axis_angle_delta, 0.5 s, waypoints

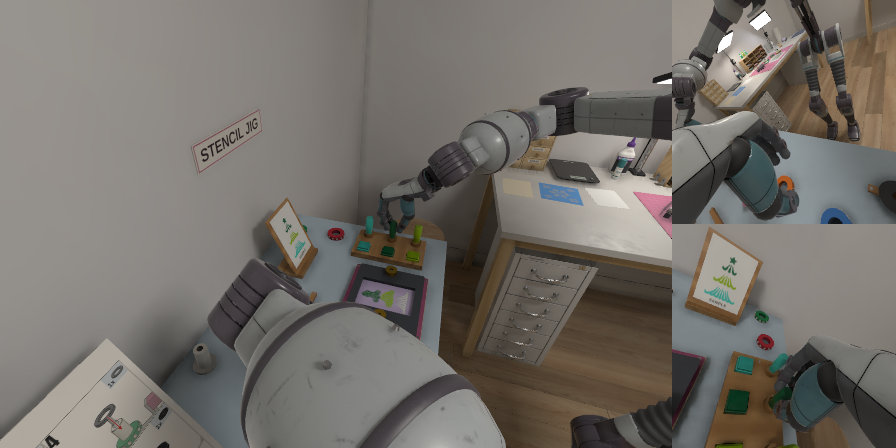R 650 -411 72, -1 -5 -100, 85 -52 2, 10, tips 21 42 153, 35 74 154, 9 72 154. L 709 113 121, 0 0 -100, 76 64 0, 51, tips 21 -23 153, 34 -93 155, 9 -94 154. Base. Camera 694 402 625, 13 -81 -57, -99 -16 1

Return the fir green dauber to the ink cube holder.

right position: 0.0 0.0 0.0; gripper: 2.0; thumb: 0.0 -0.6 0.0; index: 0.0 0.6 0.0; middle: 0.0 0.8 0.0
left position: 0.0 0.0 0.0; gripper: 5.0; thumb: 0.1 0.0 0.0; index: 0.0 0.0 0.0; middle: 0.0 0.0 0.0
base: 0.0 0.0 0.0
